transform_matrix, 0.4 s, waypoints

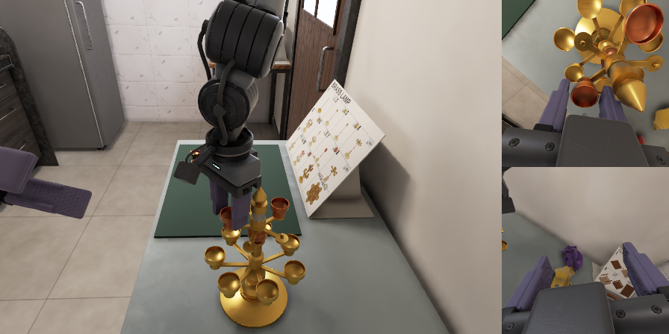R 398 -170 430, 89 42 -17, 38 -48 79, 94. L 418 71 233, 0 0 -100, 96 -27 0, 41. Base. Camera 651 -263 597, -42 72 -55, 85 52 3
right matrix: -0.252 0.381 0.889 0.398 0.768 -0.481 0.424 -0.170 0.589 0.790 -0.172 0.430; gripper: 0.094
left matrix: 0.267 0.964 -0.002 0.418 0.964 -0.267 0.000 0.071 -0.001 -0.001 -1.000 0.233; gripper: 0.041
base: 0.000 0.000 0.000

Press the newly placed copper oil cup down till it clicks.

right matrix: -0.254 0.380 0.890 0.398 0.767 -0.481 0.424 -0.170 0.589 0.790 -0.169 0.430
left matrix: 0.267 0.964 0.001 0.417 0.964 -0.267 -0.002 0.071 -0.002 0.001 -1.000 0.242
